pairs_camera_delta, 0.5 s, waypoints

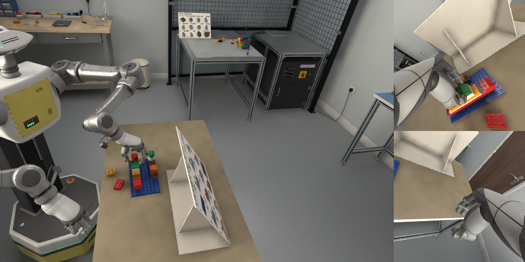R -399 321 836, -7 80 59, 93 26 -25, 43, tips 14 21 134, 25 80 135, 7 81 135, -11 43 71. L -269 132 1083, -7 81 59, -97 9 -24, 30, tips 15 -26 134, 25 -72 135, 5 -73 135, -11 -47 60. Base. Camera 884, 7 -80 -59

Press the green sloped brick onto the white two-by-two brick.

R: position x=+0 y=+0 z=+0 rotation rx=+0.1 ry=-0.6 rz=-0.6 grip=-1 thumb thumb_x=+0 thumb_y=+0 thumb_z=-1 index index_x=+0 index_y=+1 index_z=+0 middle middle_x=+1 middle_y=-1 middle_z=+0 ring ring_x=+0 ring_y=+0 ring_z=+0 | L: position x=-38 y=-81 z=-14 rotation rx=+0.0 ry=-0.1 rz=+0.0 grip=+34 thumb thumb_x=-3 thumb_y=+17 thumb_z=+0 index index_x=+1 index_y=-21 index_z=+0 middle middle_x=+2 middle_y=-20 middle_z=+0 ring ring_x=+0 ring_y=+3 ring_z=+9
